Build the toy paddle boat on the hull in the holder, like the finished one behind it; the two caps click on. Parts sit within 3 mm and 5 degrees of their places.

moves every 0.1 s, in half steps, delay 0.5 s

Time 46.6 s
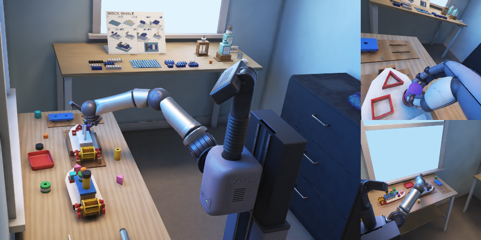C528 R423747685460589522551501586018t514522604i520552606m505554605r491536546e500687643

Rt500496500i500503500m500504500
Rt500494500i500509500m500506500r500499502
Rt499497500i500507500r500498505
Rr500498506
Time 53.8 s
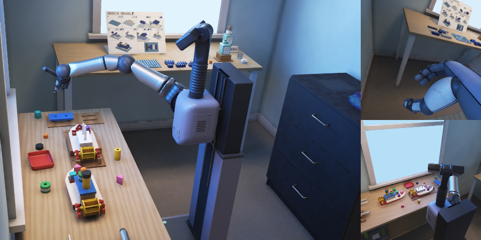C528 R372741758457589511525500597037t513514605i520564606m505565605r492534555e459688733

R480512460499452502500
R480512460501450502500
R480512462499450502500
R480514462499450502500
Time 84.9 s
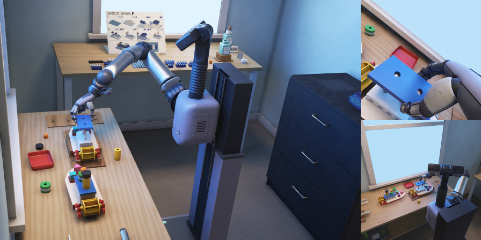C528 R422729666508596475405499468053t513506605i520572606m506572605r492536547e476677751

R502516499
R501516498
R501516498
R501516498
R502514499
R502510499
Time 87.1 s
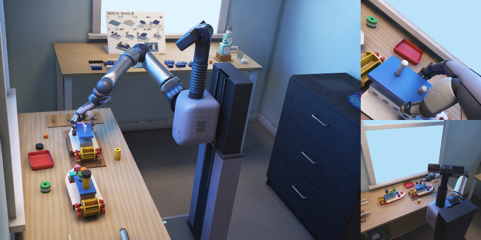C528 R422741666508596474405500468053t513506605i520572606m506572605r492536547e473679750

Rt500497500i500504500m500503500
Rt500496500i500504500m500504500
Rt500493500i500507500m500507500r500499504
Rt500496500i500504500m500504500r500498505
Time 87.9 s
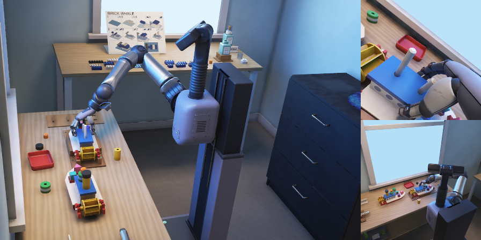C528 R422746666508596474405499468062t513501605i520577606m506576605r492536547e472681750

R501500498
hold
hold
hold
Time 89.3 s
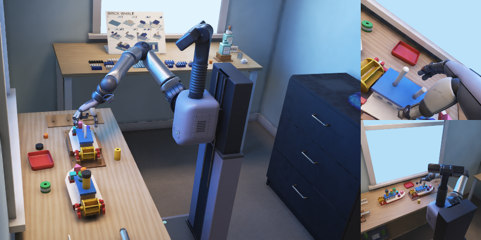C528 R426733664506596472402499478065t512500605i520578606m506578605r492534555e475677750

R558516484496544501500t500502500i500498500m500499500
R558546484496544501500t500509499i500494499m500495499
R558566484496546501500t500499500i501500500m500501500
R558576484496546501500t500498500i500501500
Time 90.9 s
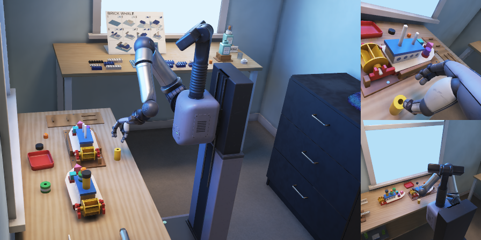C528 R462743655472592474431499572040t513513604i520566605m506565605r492534555e479657707

R500502500
hold
R498510499
R492526494
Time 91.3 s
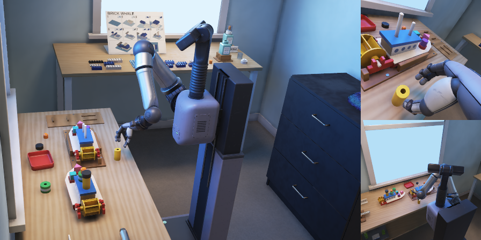C528 R465747655470592476437500577040t513513604i520566605m506565605r492534555e479658699

R487538491t500503500i500499500m500499500
R484544488t500509499i500496499m500496499r500500499
R486542490t500505500i500495500m500495500r500500501
R489538491t500504500
R493528492t500502501i500496501m500496501r500500501
R496518495t500503500i500496500m500496500
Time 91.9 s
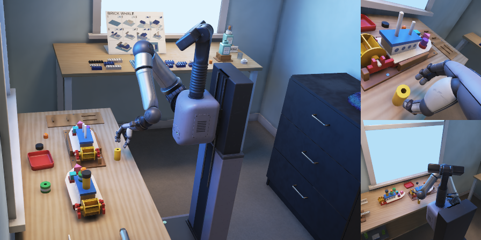C528 R464748655470592475437500577040t513513604i520566605m506565605r492534555e478659698

Rt500503500i500495500m500495500
R500504500t500504500i500494500m500495500
Rt500499500i500495500m500495500
Rt500503499i500499499m500499499
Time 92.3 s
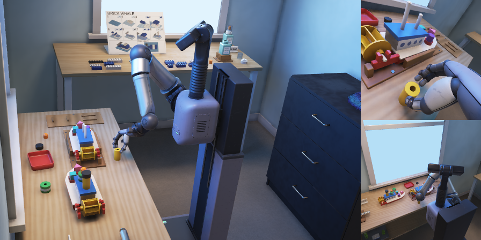C528 R462755653470592475437500577030t513519604i520562605m506561605r492534556e476662693

Rt501511497i499497498m500497498r500500498
Rt501519495i499495498m499496498
Ri499493498m499494498r500500497
Ri499492498m499493497
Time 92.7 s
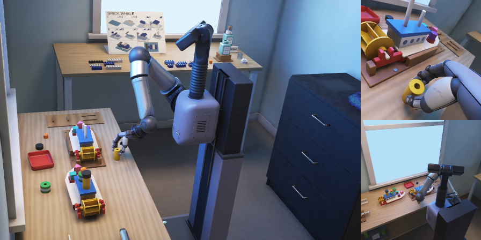C528 R461757652470592475437500577024t513520605i520557606m506557605r492534556e475663692

R500498500i499491498m500492497r500500498
R496480499r500500498
R489456499502496499500r500500498
R475428501502492499500
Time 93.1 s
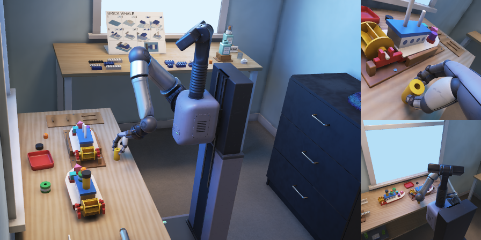C528 R461757652470592475437500577022t513522604i520557605m506556605r492534554e475663692

R459410504502488499500r500500498
R444398507502484499500
R433394508502482499500
R423396509502478499500r500501498
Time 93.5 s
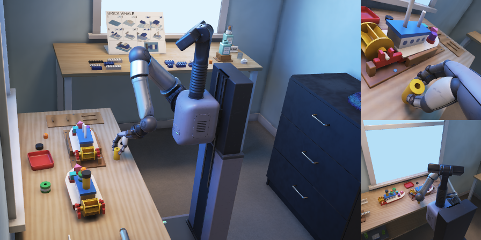C528 R461756652470592475437500577021t513523604i520557605m505556605r492534552e476663693

R415402509502476499500
R407410510502474499500
R403420511502472501500
R407434510502474501500r500501499
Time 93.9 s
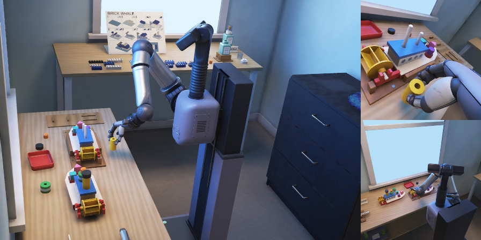C528 R455742653472592475432500574021t513523604i520557605m505556605r492534550e478658705

R419452508502476501500
R445484504
R470512503500490500500
R487522500
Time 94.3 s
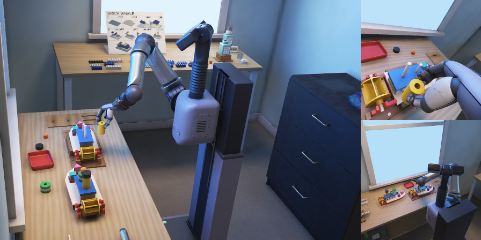C528 R442725654476593472423500564021t513523604i520557605m505556605r492535548e479657720

R498516499501498502500
hold
hold
hold
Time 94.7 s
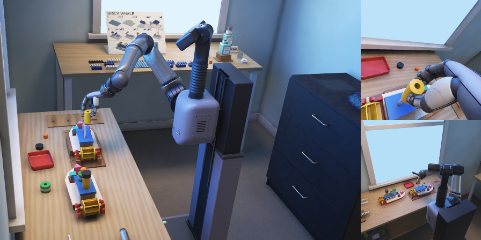C528 R428716656480593470415499553021t513523604i520557605m505556605r492536547e477660728

hold
R502504499499500498500
R502508499
R502512499498500499500
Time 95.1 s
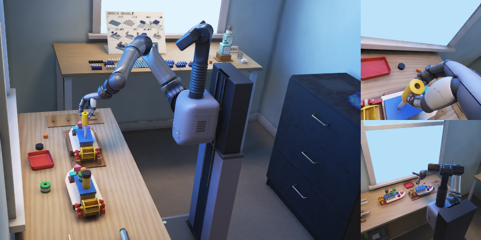C528 R426719656480593470414499551021t513523604i520557605m505556605r492536547e476661728

R502512499
R502512499
R502510499
R502510499
R501512498
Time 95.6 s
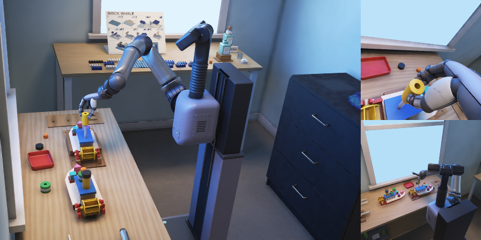C528 R426719656481593470414499551021t513523604i520557605m505556605r492536547e476662728

R501510498
hold
hold
R502502499
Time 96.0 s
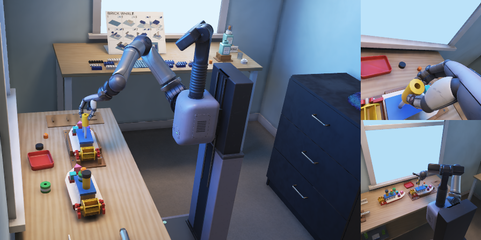C528 R426721656481593469414500551021t513523604i520557605m505556605r492536547e476662728

hold
Rt503516496m500493498
R501504498
R501524498
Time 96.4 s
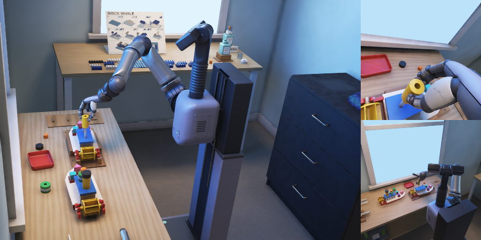C528 R426722656481593469414500551021t513523604i520557605m505556605r492536547e475662728

R501546498
R502564499
R504568499
R502556499499500498500
R503542497t500512497i499493498m500495498
R502524499t500504499i500498499m500498499
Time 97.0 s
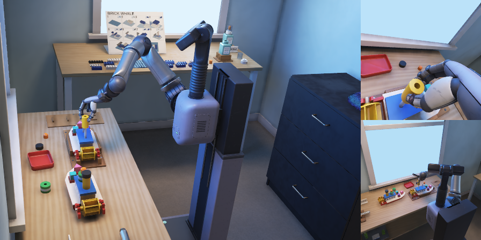C528 R426723656481593469414500551021t514523604i520557605m506556605r492536547e475663728

Rt500499500i500501500m500501500
Rt500498500i500502500m500502500
Rt500497500i500503500m500503500
Rt500496500i500504500m500504500
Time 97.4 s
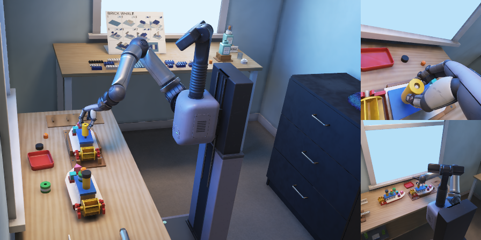C528 R426733656481593469414500551021t514523604i520557605m506556605r492536547e472665725

Rt500494500i500505500m500505500r500499504
Rt500496500i500503500r500498505
Rr500498506
Rr500499504
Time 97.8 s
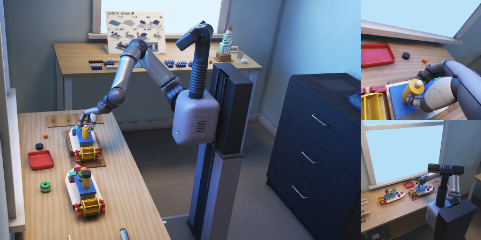C528 R426736656482593468414500551025t513521605i520559605m506558605r492536547e471666725

Rt499500500r500500503
R501500498r500500502
hold
Rr500500501
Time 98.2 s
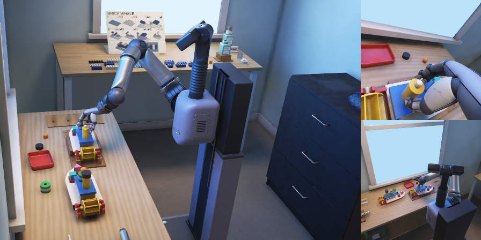C528 R426736656482593468414501551034t513516605i520563605m506562605r492535551e471666725

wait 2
R501478498
R500456492501498502500t500496500i500504500m500504500
R491436471499492502500t500492500i500508500m500508500
R480438448499488502500
R469468419496480501500
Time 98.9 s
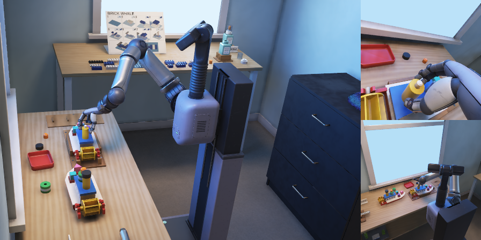C528 R426736656482593468414501551035t512515605i520563605m506563605r492534555e471666725

R461506401496476501500
R457538392494474502500
R455552388493474504500
R456558390493474504500
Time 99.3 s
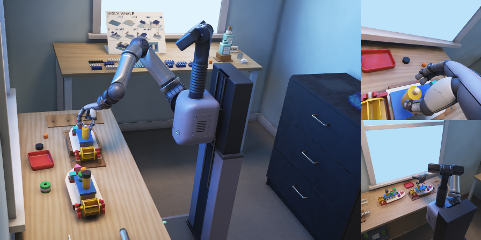C528 R426728654482593468413500549044t512511605i520568605m506568605r492534555e473664725

R456560390493472504500
R456562390492472502500
R456562390492472502500
R456560390492474502500
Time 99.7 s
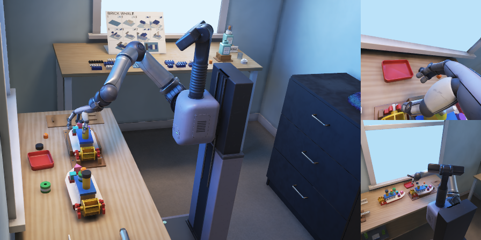C528 R419728638486592464407501538050t512508605i520571605m506571605r492534555e469666716

R457558392492474502500
R461554399492476502500
R466550410492478502500
R472540429494484502500
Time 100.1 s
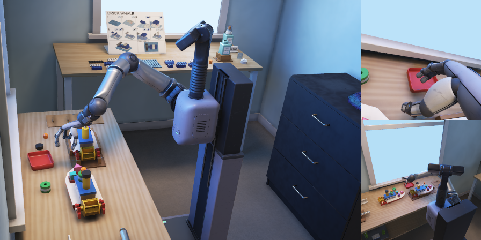C528 R412738620491590458403500523050t512508605i520571605m506571605r492534555e463675702

R480530448496488501500
R489518470
hold
R499502498499498502500
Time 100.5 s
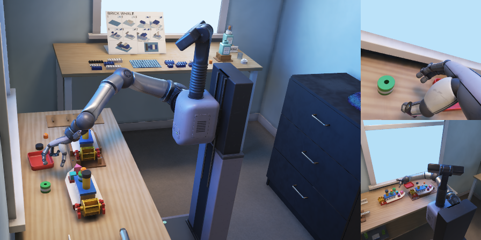C528 R405747602497589454400501508050t512508605i520571605m506571605r492534555e460688689

hold
hold
hold
R501516489
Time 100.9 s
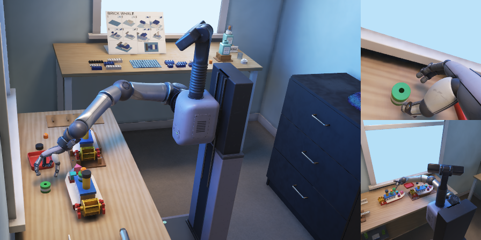C528 R401752593500588452400501501050t512508605i520571605m506571605r492534555e460698680

R500530481499502498500t500502500i500499500
R503542474t500501500m500499500
R501542475t500505500i500495500m500496500
R502538479t500505500i500495500m500495500
